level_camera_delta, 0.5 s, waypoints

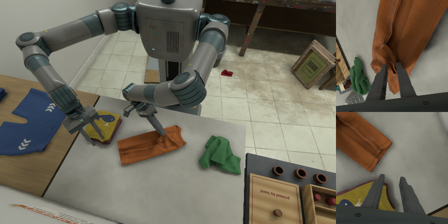R -344 757 318, 18 95 -25, -71 -5 -71, 37. L -49 839 391, 53 71 -47, -53 71 47, 22. Base. Camera 875, -2 85 52, 100 2 0

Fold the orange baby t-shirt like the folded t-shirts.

R500500500500500500500 L490498509500500500503 B500500500
